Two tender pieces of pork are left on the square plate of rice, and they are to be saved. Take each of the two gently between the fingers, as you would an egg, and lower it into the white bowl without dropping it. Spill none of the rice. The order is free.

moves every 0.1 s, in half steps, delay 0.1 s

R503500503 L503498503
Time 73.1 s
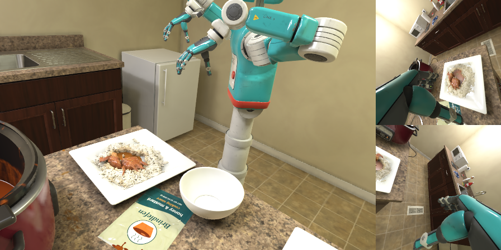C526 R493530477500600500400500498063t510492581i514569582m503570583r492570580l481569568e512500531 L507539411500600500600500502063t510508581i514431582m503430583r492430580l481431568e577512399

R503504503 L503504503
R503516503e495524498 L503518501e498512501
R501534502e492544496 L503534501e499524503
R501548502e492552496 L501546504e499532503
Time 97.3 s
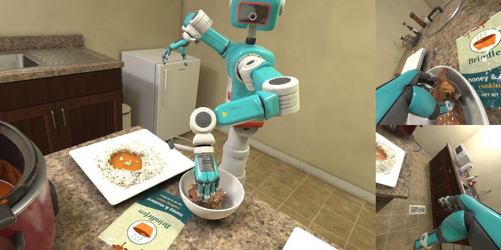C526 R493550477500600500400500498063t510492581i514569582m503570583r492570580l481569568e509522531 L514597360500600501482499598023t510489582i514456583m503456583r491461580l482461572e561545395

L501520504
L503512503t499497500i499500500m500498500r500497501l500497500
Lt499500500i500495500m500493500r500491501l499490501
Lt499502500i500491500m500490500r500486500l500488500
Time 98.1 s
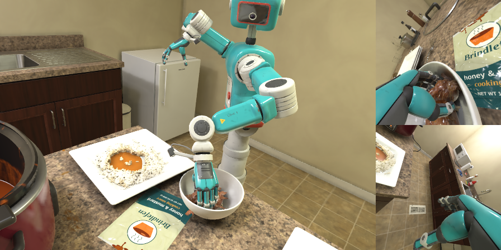C526 R493550477500600500400500498063t510492581i514569582m503570583r492570580l481569568e509522531 L514601360500600501482499598036t510492582i514446583m503446583r491447580l482445572e559546395

hold
hold
L501482502498500501500t500502500i500499500m500498500r500498500l500498500
L501464502t500503500i500497500m500497500r500497500l500499500
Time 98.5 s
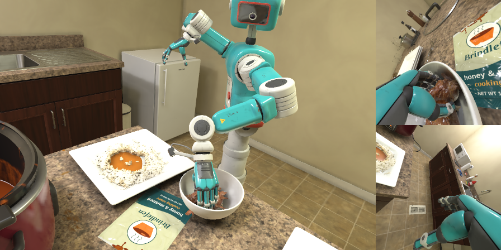C526 R493550477500600500400500498063t510492581i514569582m503570583r492570580l481569568e509522531 L514600360500600501482499598036t510492582i514446583m503446583r491446580l482444572e559546395

L501446502l500499500
L504430505t500505500i500495500m500495500r500495500l500495499
L510420516t500506500i500495500m500495500r500494500l500494499
L515418529i500495500m500495500
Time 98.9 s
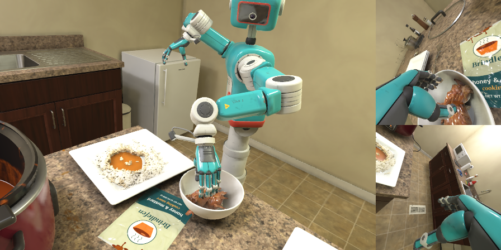C526 R493550477500600500400500498063t510492581i514569582m503570583r492570580l481569568e509522531 L514588361500600500482500598045t510496582i514441583m503442583r491442580l481440572e562544395

L519424536t500508500i500492500m500492500r501492500l500494497
L520436537t500505500i500495500m500495500r501495500l500496498
L517452530t500507499i500494499m500493500r500493500l500495497
L511468519499500498500l500495498
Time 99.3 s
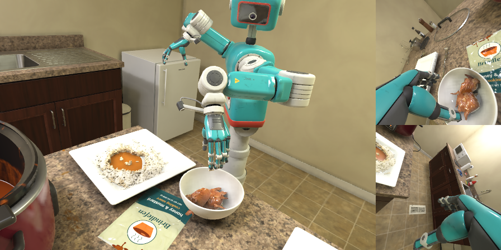C526 R493550477500600500400500498063t510492581i514569582m503570583r492570580l481569568e509522531 L518573368500600500482500598060t510504582i514434583m503434583r492434581l482436570e567540396

L506484511
hold
hold
hold
hold
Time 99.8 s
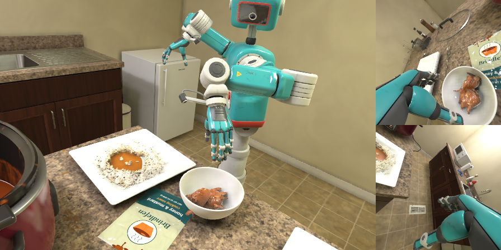C526 R493550477500600500400500498063t510492581i514569582m503570583r492570580l481569568e509522531 L519570369501600500482500598063t510508581i514430582m503430583r491430581l482431567e568539396

hold
hold
hold
hold
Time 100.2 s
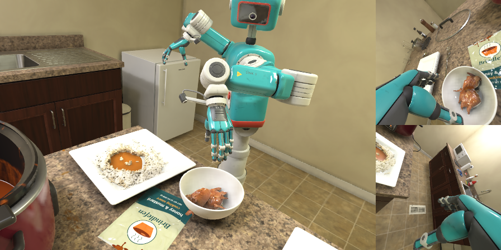C526 R493550477500600500400500498063t510492581i514569582m503570583r492570580l481569568e509522531 L519570369501600500482500598063t510508581i514430582m503430583r491430581l482431567e568539396

hold
hold
hold
hold
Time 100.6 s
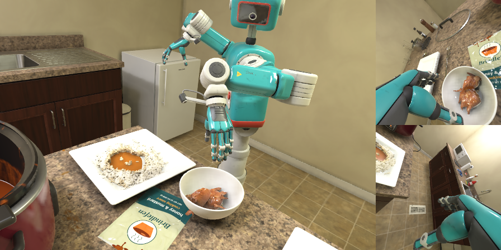C526 R493550477500600500400500498063t510492581i514569582m503570583r492570580l481569568e509522531 L519570369501600500482500598063t510508581i514430582m503430583r491430581l482431567e568539396

hold
hold
hold
hold
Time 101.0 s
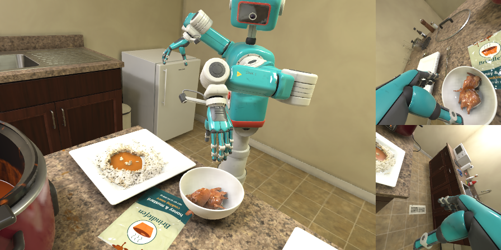C526 R493550477500600500400500498063t510492581i514569582m503570583r492570580l481569568e509522531 L519570369501600500482500598063t510508581i514430582m503430583r491430581l482431567e568539396

done
